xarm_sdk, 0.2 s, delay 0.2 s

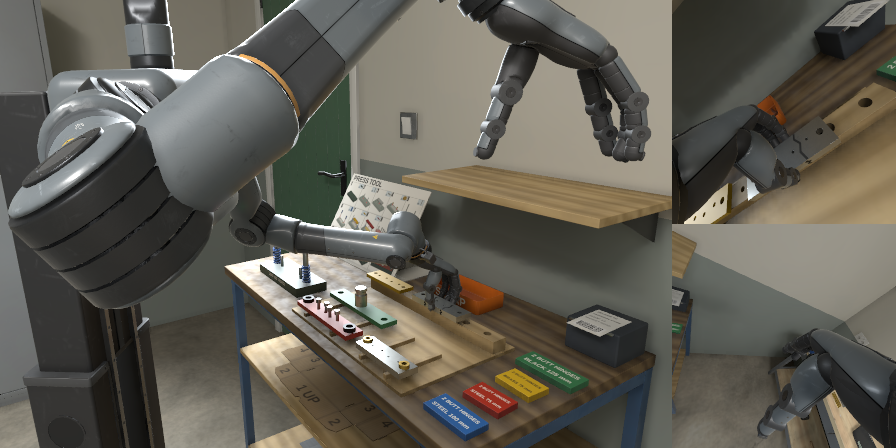R 546 -266 528, 0 0 -100, 100 0 0, 96, tips 17 -13 122, 29 106 123, 6 107 125, -18 107 121. L 529 411 65, 0 -1 -100, -81 -58 1, 42, tips 17 -18 124, 26 -76 125, 6 -76 125, -15 -76 121. Base. Camera 390 -766 590, -9 96 -27, 100 9 -3
right.set_servo_cartesian([545.8, -265.7, 527.6, -180.0, 0.0, 90.0])
right.set_gripper_position(850)
right.move_thumb(16.8, -12.7, 121.9)
right.move_index(29.1, 106.0, 123.5)
right.move_middle(5.6, 107.0, 124.6)
right.move_ring(-18.0, 106.8, 121.1)
left.set_servo_cartesian([529.3, 410.9, 65.1, 179.5, -0.3, -54.3])
left.set_gripper_position(372)
left.move_thumb(16.9, -17.7, 123.6)
left.move_index(26.2, -76.1, 124.9)
left.move_middle(5.6, -76.3, 124.6)
left.move_ring(-15.2, -76.0, 120.9)
base.move(0.0, 0.0, 0.0)

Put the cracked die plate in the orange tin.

right.set_servo_cartesian([544.3, -267.0, 527.8, -180.0, 0.0, 90.0])
left.set_servo_cartesian([565.4, 504.1, 69.5, 179.9, -0.2, -54.2])
left.set_gripper_position(239)
left.move_thumb(19.9, -50.8, 113.7)
left.move_index(24.2, -56.9, 120.5)
left.move_middle(5.6, -66.3, 122.2)
left.move_ring(-15.1, -71.5, 120.0)
